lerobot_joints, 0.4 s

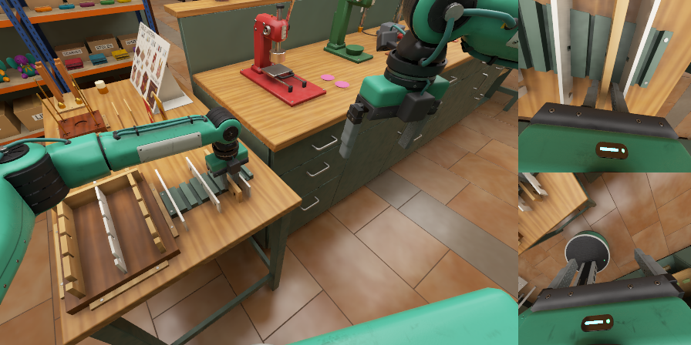R joints 134 65 -108 127 -63 97 -119, 405 -296 306, 0 0 -100, 0 -100 0, 110. L joints 84 10 -94 79 84 -83 91, 617 -39 39, 0 0 -100, 37 -93 0, 25. Torso joints 578. Base. Camera 134 -20 570, 68 -15 -72, -22 -98 0
{"right_j1.pos": 133.6, "right_j2.pos": 65.4, "right_j3.pos": -107.6, "right_j4.pos": 127.4, "right_j5.pos": -62.6, "right_j6.pos": 97.3, "right_j7.pos": -119.1, "right_grip.pos": 100, "left_j1.pos": 83.7, "left_j2.pos": 10.0, "left_j3.pos": -94.3, "left_j4.pos": 78.9, "left_j5.pos": 84.5, "left_j6.pos": -83.3, "left_j7.pos": 91.5, "left_grip.pos": 22, "t1.pos": 578.0, "forward.pos": 0.0, "left.pos": 0.0, "turn_left.pos": 0.0}

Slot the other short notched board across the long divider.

{"right_j1.pos": 133.6, "right_j2.pos": 65.4, "right_j3.pos": -107.6, "right_j4.pos": 127.4, "right_j5.pos": -62.6, "right_j6.pos": 97.3, "right_j7.pos": -119.0, "right_grip.pos": 100, "left_j1.pos": 83.7, "left_j2.pos": 10.1, "left_j3.pos": -94.3, "left_j4.pos": 78.9, "left_j5.pos": 84.5, "left_j6.pos": -83.4, "left_j7.pos": 91.3, "left_grip.pos": 22, "t1.pos": 578.0, "forward.pos": -0.1, "left.pos": 0.0, "turn_left.pos": 0.0}
